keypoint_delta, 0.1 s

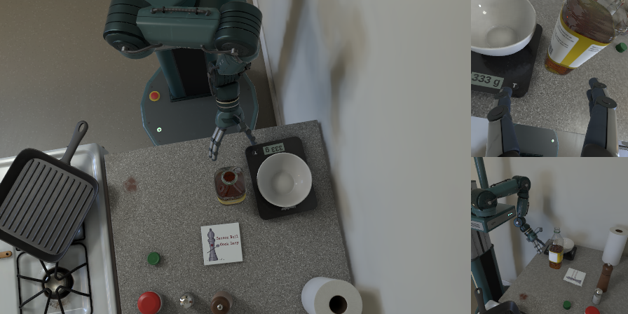R -16 1286 306, 9 71 -70, -88 -27 -38, 106, tips 0 -63 122, 10 62 123, -10 62 123. Camera 1376, -1 98 21, 100 1 0

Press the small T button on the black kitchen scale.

R503519488500501499500501499t500500500i500500500m500500500
